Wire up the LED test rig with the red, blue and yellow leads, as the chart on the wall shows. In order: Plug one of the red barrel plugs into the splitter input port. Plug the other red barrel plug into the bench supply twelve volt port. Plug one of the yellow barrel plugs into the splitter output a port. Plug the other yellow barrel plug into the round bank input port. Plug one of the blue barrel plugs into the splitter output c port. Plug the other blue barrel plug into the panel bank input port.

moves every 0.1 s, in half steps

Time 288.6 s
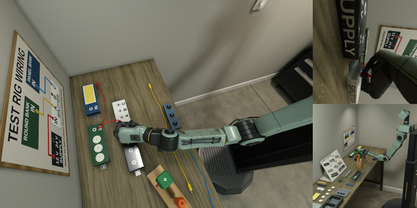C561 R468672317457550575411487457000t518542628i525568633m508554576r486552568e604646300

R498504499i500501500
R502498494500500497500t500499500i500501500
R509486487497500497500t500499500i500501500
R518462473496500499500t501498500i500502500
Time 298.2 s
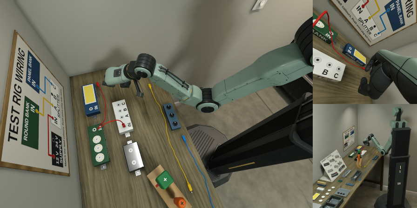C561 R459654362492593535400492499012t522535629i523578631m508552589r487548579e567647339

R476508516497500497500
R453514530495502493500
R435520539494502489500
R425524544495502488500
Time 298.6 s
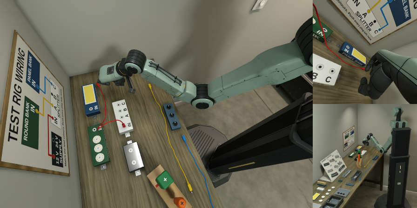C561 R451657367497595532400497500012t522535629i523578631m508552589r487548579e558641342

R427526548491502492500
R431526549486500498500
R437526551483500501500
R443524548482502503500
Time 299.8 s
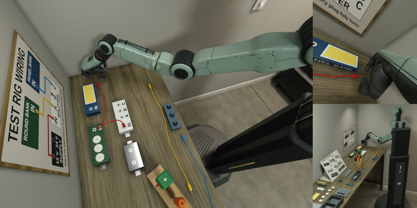C561 R423671387501600507400500502012t522535629i523578631m508552589r487548579e535613360

hold
hold
R497522492496496502500
R493544486494490500500
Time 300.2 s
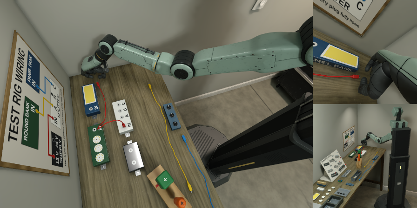C561 R423673386500600506400500501012t522535629i523578631m508552589r487548579e534613360

R495552490494492500500
R495548496496496502500
R500536500
R500518500
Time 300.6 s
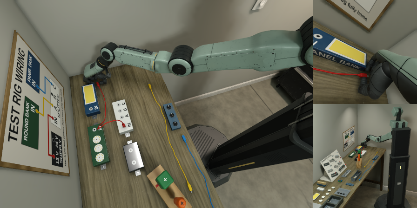C561 R422683385500600503400500497012t522535629i523578631m508552589r487548579e532608362

R501512498
R501508498
R500504500
hold
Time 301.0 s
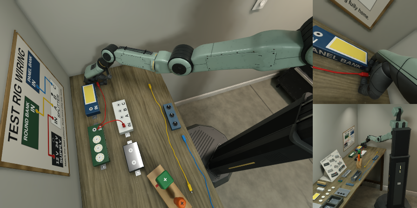C561 R422684385499600503400499497012t522535629i523578630m508552589r487548579e532608362

hold
Rt500503500i500497501
Rt500504500i500495501
hold
Rt500503500i501495500
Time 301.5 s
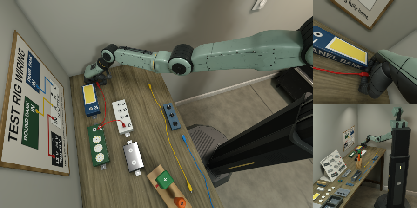C561 R422684385499600503400499497006t522538629i524574631m508552589r487548579e532608362

Ri501495500
Ri501495500
Rt500498499i500499500
Rt500502497i500497498m500500498r500500498
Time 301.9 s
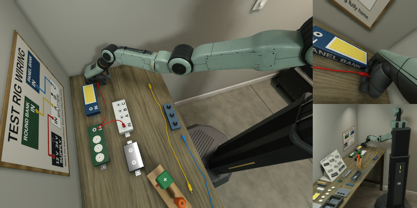C561 R422684385499600503400499497004t522539629i525570631m508552589r487548579e531608362

Rt501506496i501495496m500500496r500500496
Rt501507497i501494497
Rt501507498i501493497m500500496r500500496
R502496501m500500496r500500497
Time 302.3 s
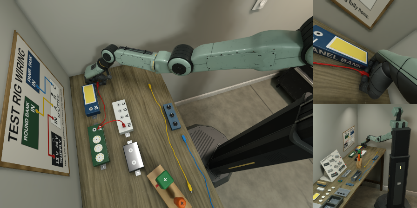C561 R422685385499600503400499497001t523541627i525569629m508553585r487548575e532608362

R505490504502500501500i501492497m500500496r500500497
R508482509505502504500t500507498m500500496r500501497
R518478513507504504500m500500496r500501497
R527476518510504506500t500508497i501491496r500501497
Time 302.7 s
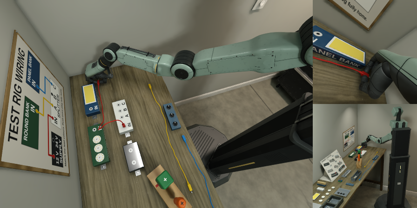C561 R424681387497600506400497498001t523541628i525568630m508553579r487549571e536616361

R534478522512504505500i502491496m500501497r500501497
R539480523512504505500
R538484517509502502500
R537494506502498494500r500502499
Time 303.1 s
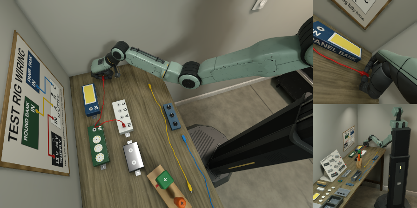C561 R432677391494599515400493500001t523541628i525568631m508554576r486550568e546628358

R542504494494494489500
R553518485484492488500
R550524485481494491500
R529520494
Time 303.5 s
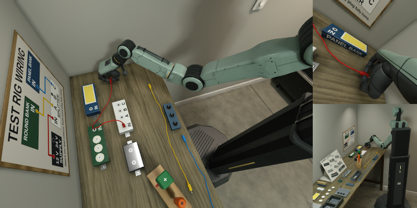C561 R442679389500600506400500496001t523541628i525568631m508554576r486552567e551632359

R514514499496500499500
R504510501497500500500
R500510500
R500514500
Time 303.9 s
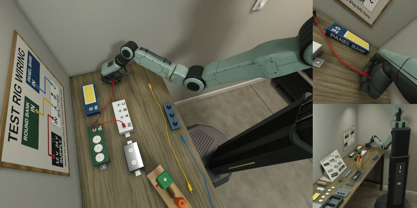C561 R444682388500600503400500496001t523541628i525568631m508554576r486552567e553633360

R500512500
hold
R500502500
R500500500
hold
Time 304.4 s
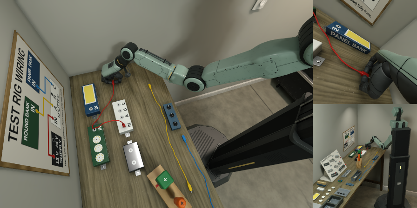C561 R444684388500600503400500496001t523541628i525568631m508554576r486552567e553633360

hold
Rt500504499i500496498
Rt499500500i500499500
Rt500499500i500501500
hold
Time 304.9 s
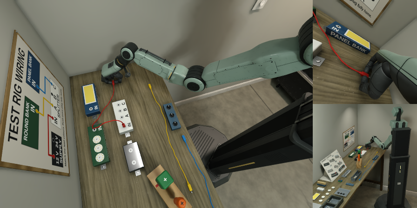C561 R444684388500600503400500496003t522539629i525569631m508554576r486552567e553633360

Rt500499499i500501499
Ri500501500
Rt501495500i500505500m500500501r500500501
Rt500492502i499510500m500499506r500498505
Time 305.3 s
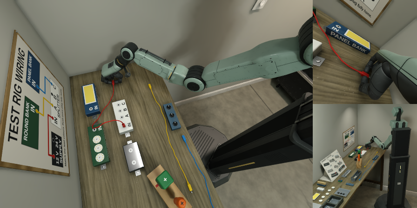C561 R444684388500600503400500496006t522538628i525571631m508554577r486552567e553633360

Rt500491501i498511500m500500507r500499506
Rt499495500m500500507r500499506
Rt500499500m500500507r500499506
Rt500501500r500498505
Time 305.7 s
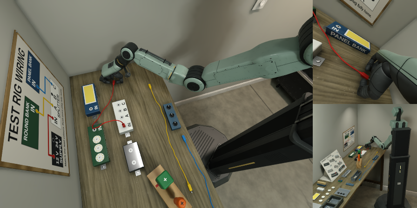C561 R444684388500600503400500496019t522530629i523582631m508553586r487550575e553633360

R500496500503500500500m500499504r500498504
R500486500504500501500
R500478497510500501500m500500501
R501472496518500500500r500500501
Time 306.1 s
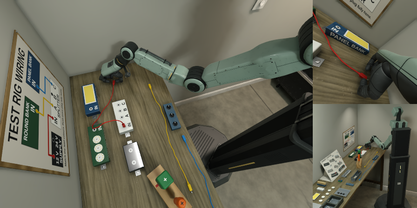C561 R444681389499600507400500496018t522530629i523582631m508552590r487548579e553634358

R501470496524500500500
R501472496528500501500
R500474494530500502500
R501476496533500502500
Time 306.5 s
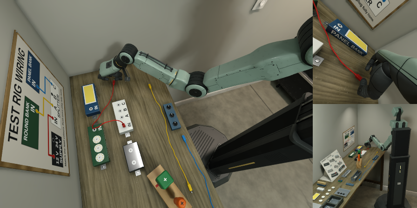C561 R444675388499596527400500496018t522531629i523582631m508552590r487548580e555637353

R501476496528500501500
R501480496520500499500
R500486497513500500500
R498494499510500501500
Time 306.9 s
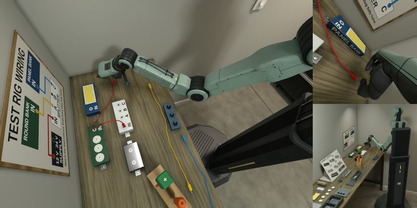C561 R444670388498590543400500496018t522531629i523582631m508552590r487548580e556638349

R500500500506500500500
R501502498506500500500
hold
R500502500
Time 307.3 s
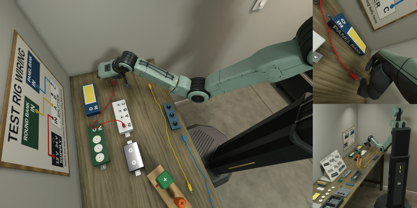C561 R444670388498589546400500496018t522531629i523582631m508552590r487548580e556639348

hold
hold
hold
R501502498513500500500t500504500i500496500
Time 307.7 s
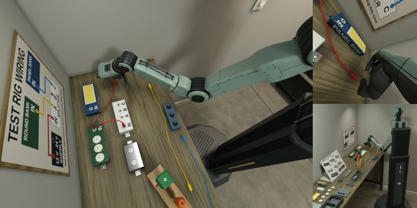C561 R444670389498588548400500496017t522531629i523582631m508552590r487548580e556639348

R503506497523500501500t500502499i500498499
R505514494528500501500t500504498i500496498m500500498r500500498
R504520495534502500500t500501500i500498500m499500500r500501500
R503528497538502501500i500498500
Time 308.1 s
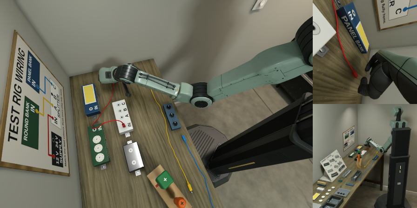C561 R445673389498575567400500497012t522534628i523578630m508552589r487549579e559642343

R503532497536500502500t500503499i500496499m500500498r500500498
R501536496526500501500t500501500i500500501m500500501r500499500
R500536497517500502500i500501501
R500528500t500499501m500500502r500500502
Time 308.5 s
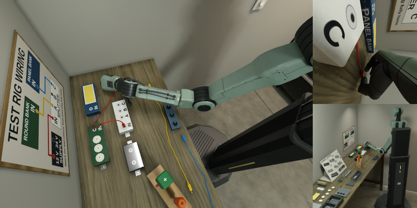C561 R445680389498562579400500497010t522536628i523578631m508552590r487548579e562644339

R500518500
R500510500500500500500
R500508500
hold
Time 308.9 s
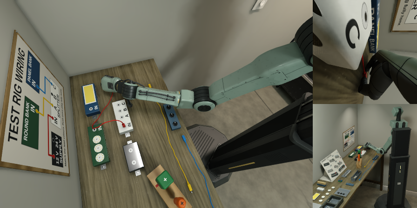C561 R445682389498561579400500497011t522535629i523578631m508552590r487548580e562644339

hold
Rt500503500i500496500
Rt500505500i500495500
hold
Ri501494500
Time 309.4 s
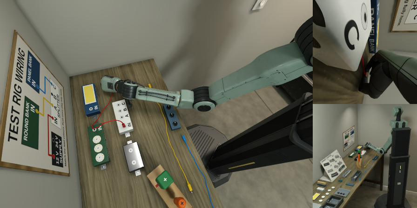C561 R445682389498561579400499497005t522539629i524575631m508552590r487548580e562644339

Ri501494500
Rt500501500i501494500
Rt500502500i501494499
Rt500503500i501494499
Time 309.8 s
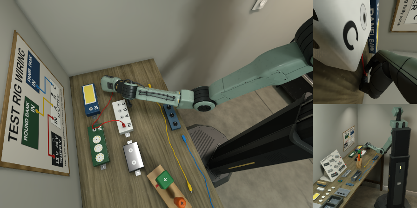C561 R445682388497561579400499497002t522540629i524570631m508552590r487548580e562644339

Rt500502499i500496498m500500499r500500499
R504506501t501509495i502491494m500500497r500500497
Rt502515492i503485491m500500496r500500496
Rt502516492i503484491m500500496r500500496
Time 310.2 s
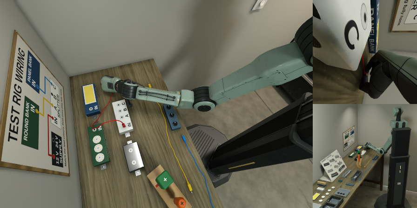C561 R445682389497561579400499497000t522542628i524569631m508552587r487548577e562644339

R503500500t502516492i503483491m500500496r500500497
R503494500497498497500t502516492i503483490m500500496r500500497
R505480491491498498500m500500496r500500497
R506456478484498497500t503515493i501485491m500500496r500501497
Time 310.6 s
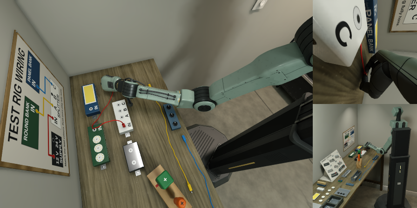C561 R445680388497564577400500496000t521542628i524569631m508552582r487549573e562644339

R508438460477498493500t503513494i503487493m500500496r500501497
R510430440472498489500t503511495i503488494m500500497r500501497
R510430427469496484500t503513493i503487492m500501497r500501497
R511434420468496483500t502514493i501485491
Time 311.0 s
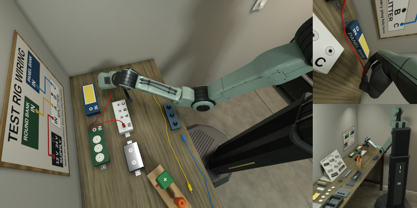C561 R448667375501578563400506493000t523542628i527568631m508553577r487550569e559642338

R511438417468496483500t502516492i500484490m500501498r500501498
R512440415469496481500t502517491i501483489r500502499
R514444414467496480500t503517491
R515450412467494480500
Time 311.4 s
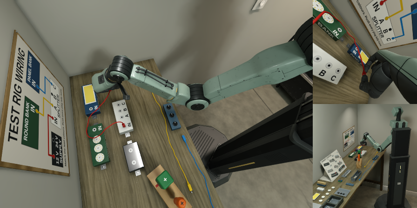C561 R451654356510589544402517487000t522542628i527568631m508554575r486552567e550635336

R517454409468492483500
R520460406466492484500
R524470407466492484500
R529480406465492486500
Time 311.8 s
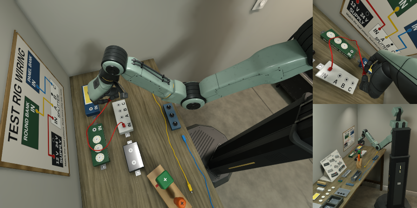C561 R455646335518596523406524476000t522542628i527568631m508554575r486552567e544630334

R533490407464492490500
R536498407464492490500
R539508409464492493500
R540516411464492496500
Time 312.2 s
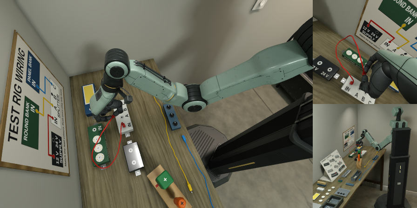C561 R463646313523597499409521464000t522542628i527568631m508554575r486552567e546632331

R543524410464492496500
R543530413464492496500
R545536417463494497500
R545544420463494497500
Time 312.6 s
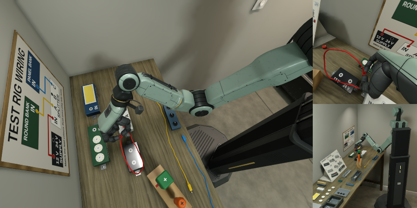C561 R472652293526593476412513454000t522542628i527568631m508554575r486552567e556640330

R544550422463492497500t504517491
R544556424462492499500
R537556439466494497500
R525550458473494495500
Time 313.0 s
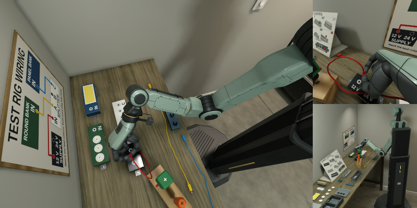C561 R482663277530584454415501447000t522542628i527568631m508554575r486552567e568647329

R514536478480496496500
R507522492
R501508498496500499500t504515492i501485490
R501502498t504511495i500489493m500501499r500500499
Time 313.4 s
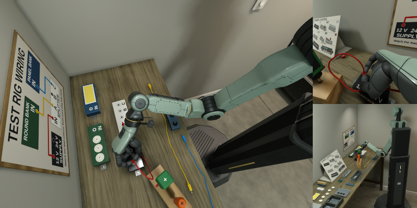C561 R483668273532579448417498445000t523542628i526568631m508554575r486552567e571649330

Rt503507496i500492495
Ri501492496
Ri501493496m500500501
hold
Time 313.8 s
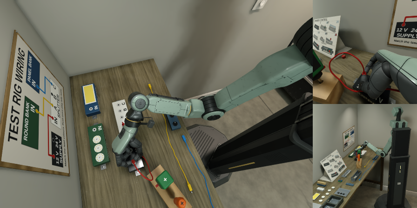C561 R484668273533579447416498445001t524541628i524568631m508555575r487552567e571649330

hold
R497502500499500504500
R497506500498500509500
R500510500498500506500
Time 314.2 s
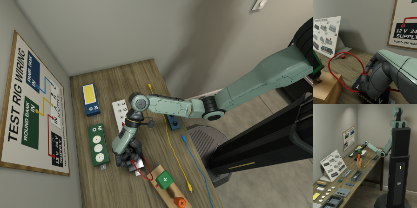C561 R483669273530579447417495445001t524541628i524568631m508555576r487552567e572649330

R500512500
R500512500t499508497i502492496r500500501
R500510500
R500508500
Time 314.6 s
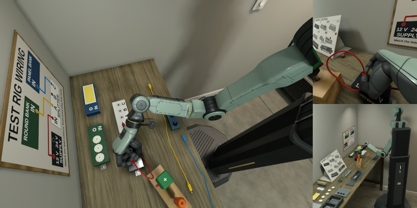C561 R483671273529579446417494445001t523541628i525568631m508555576r486552567e573649330

R500508500t500509496i501491495
R500508500t500511495i501489494
R500508500500500500500t501513494i502487493
Rt501515493i503486492
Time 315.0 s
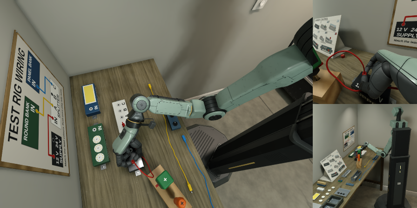C561 R483671273529579446417493445001t523541628i524568631m508555576r486552567e573649330

Rt501516492i503484491
Rt501518491i503483490
Rt501520490i502481488
R500508497t502522488i503479486
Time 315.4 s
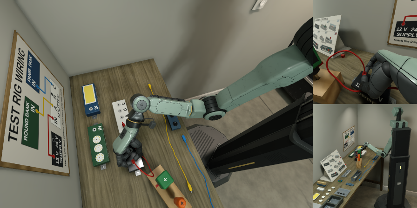C561 R483672273529579446417493445001t523541629i524568631m508555576r486552567e573650330

Rt503524487
R500506497i505478486
R500508497
R498512496
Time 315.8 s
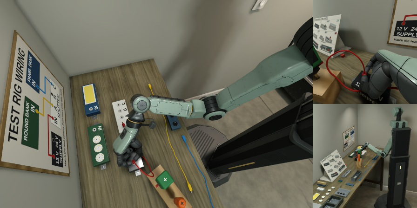C561 R483672273529579446417493445001t523541629i524568631m508555576r486552567e573650330

R500516497
R500518497
R498522496
R498520496
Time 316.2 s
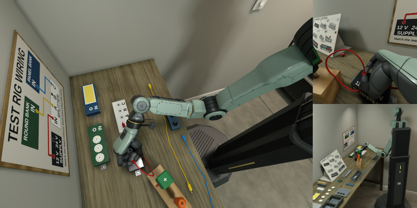C561 R483673273529579446417493445001t523541628i524567631m508555576r486552567e573650330

R500524497
R498530496
R500532494
R497502497
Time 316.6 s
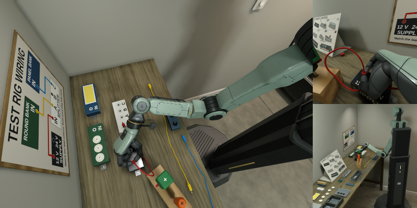C561 R483674273529579446417492445002t525540628i525567631m508555576r486552567e573650330

hold
hold
hold
hold
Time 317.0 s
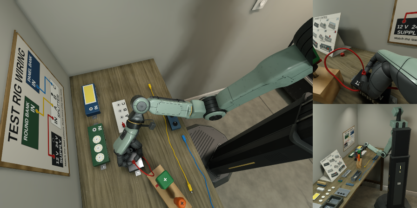C561 R483674273529579446417494445001t524540629i524567631m508555576r486552567e573650330

hold
R500504497
Rt500518490i503486490m500499503r500498503
Rt499505497i501499496m500499507r500497508
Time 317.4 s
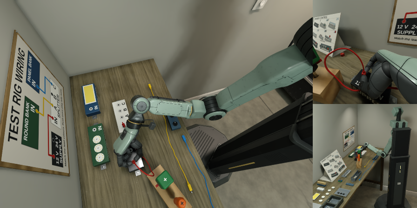C561 R483674273529579446417494445001t524540629i526567631m508554577r487551569e573650330

R498504499t498495501i499510499m500499511r500499508
R496496505502500501500t498493501i498512500m500500507r500498508
R491482513505502504500t498493501i498510501m500500506r500499505
R482462530509504508500i499503501m500499504
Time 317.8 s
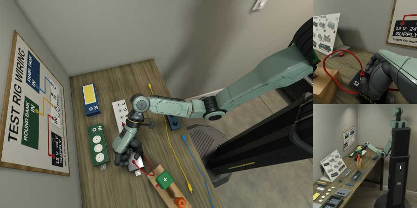C561 R482672275527581448416493446013t522534629i524579630m508553588r487548579e573650330

R478448547512506513500t499500499
R476438561516508519500t500501499
R478434571519510521500
R485438582523510522500
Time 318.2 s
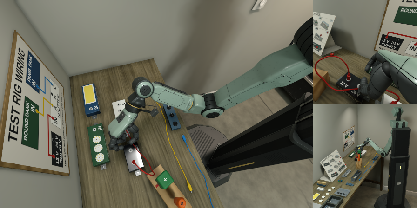C561 R476658290511590458414487451012t522535628i523578631m508552590r487549579e571649333

R494448587524510524500
R504458590526512525500
R514470594527512524500
R523482596528510519500
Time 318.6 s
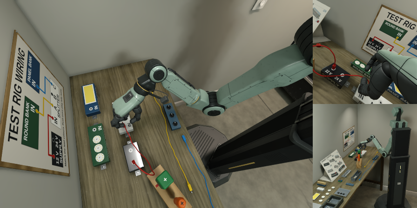C561 R477650311491597476413480455012t522535628i523578631m508552590r487549579e575651336

R531492598528510516500
R535504597527510515500
R538512596528510514500
R541518593528510511500
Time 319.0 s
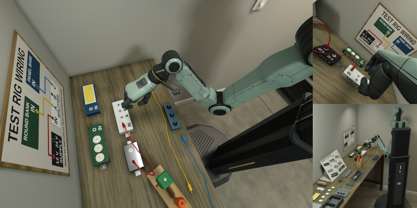C561 R484651334478598497412479458012t522535628i523578631m508552590r487549579e585654339

R542524592527510505500
R542530592527508502500
R541534591526508501500
R538538591525508498500
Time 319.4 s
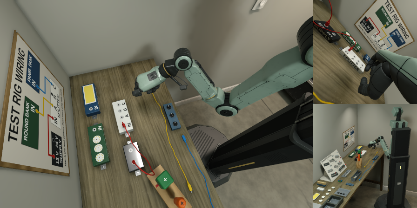C561 R493657355476596517409485461012t522535628i523578631m508552590r487549579e596657339

R535540591527510497500
R531542590528510495500
R527546584528510492500
R518544568525508492500
